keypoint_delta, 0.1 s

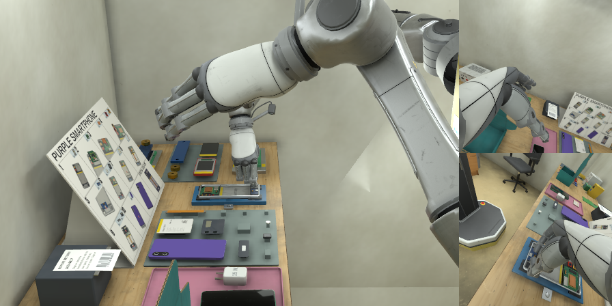R 44 615 1353, 14 98 12, -8 14 -99, 4, tips 17 36 123, 19 65 124, 7 47 80, -10 43 71. L -38 211 721, -33 62 71, 89 -5 46, 104, tips 9 10 133, 25 -112 135, 7 -113 135, -11 -113 131. Base. Camera 653, -1 36 93, 100 4 0

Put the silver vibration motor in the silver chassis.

R504496497491499508493501499t500501500i500500500m500500500r500500500 L500500500500500500500500500 B500500500
